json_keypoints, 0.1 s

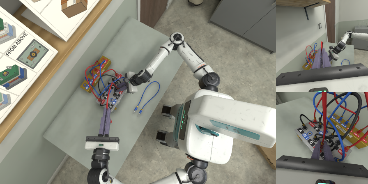R 569 -117 94, 63 26 -73, 38 -92 0, 13. L 526 63 409, 21 -93 -29, -98 -22 0, 5. Base. Camera 371 91 1085, 6 -22 -97, -97 -24 0
{"right": {"points": [493.3, -149.2, 181.5, 562.5, -102.0, 94.0, 575.3, -132.8, 93.9]}, "left": {"points": [500.2, 174.5, 444.8, 513.5, 59.9, 409.4, 537.7, 65.4, 409.5]}, "base": [0.0, 0.0, 0.000]}

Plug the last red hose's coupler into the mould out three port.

{"right": {"points": [495.3, -150.2, 151.3, 560.7, -112.1, 57.7, 568.3, -131.0, 57.5]}, "left": {"points": [503.4, 173.7, 443.7, 518.9, 59.7, 408.4, 538.4, 64.1, 408.3]}, "base": [-0.1, 0.0, 0.000]}
